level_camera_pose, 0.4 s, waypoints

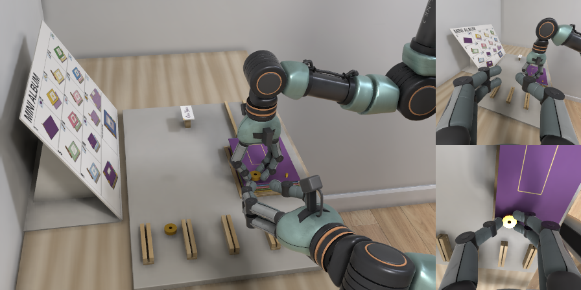R 100 691 855, 0 100 0, 93 0 37, 16, tips 0 -17 145, 12 15 146, -12 16 146. L 87 509 587, -45 20 87, 89 0 46, 23, tips 0 21 145, 12 -20 146, -12 -19 146. Base. Camera 1554, 2 59 81, 100 -3 0
R525673464500600500593500537016t500500500i500500500m500500500 L522627397455520587589500546023t500500500i500500500m500500500 B500500500

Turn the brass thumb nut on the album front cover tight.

R525673464500600500562500579024t500496500i500504500m500504500 L522627397455520587589499546023
